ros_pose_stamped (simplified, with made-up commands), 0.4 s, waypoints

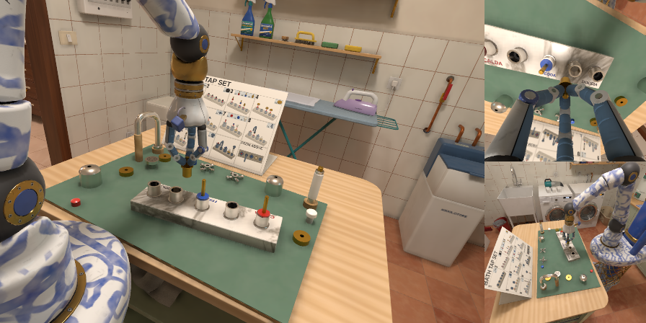R 424 -10 154, 1 -1 -100, 13 99 -1, 4, tips 0 -10 146, 9 5 146, -8 4 146. Base. Camera -48 -334 440, 84 33 -44, 42 -90 13
pose: {position: {x: 0.4241, y: -0.0097, z: 0.1541}, orientation: {x: 0.063, y: 0.998, z: -0.007, w: 0.007}}
gripper: {position: 0.0037}
thumb: {thumb_x: 0.0000, thumb_y: -0.0100, thumb_z: 0.1457}
index: {index_x: 0.0090, index_y: 0.0053, index_z: 0.1462}
middle: {middle_x: -0.0082, middle_y: 0.0041, middle_z: 0.1459}
base: {forward: 0.0000, left: 0.0000, turn_left: 0.000}

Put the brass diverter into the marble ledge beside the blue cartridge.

pose: {position: {x: 0.4087, y: 0.0087, z: 0.1479}, orientation: {x: 0.051, y: 0.999, z: -0.003, w: 0.003}}
gripper: {position: 0.0005}
thumb: {thumb_x: 0.0000, thumb_y: -0.0016, thumb_z: 0.1414}
index: {index_x: -0.0034, index_y: -0.0025, index_z: 0.1383}
middle: {middle_x: 0.0044, middle_y: -0.0018, middle_z: 0.1383}
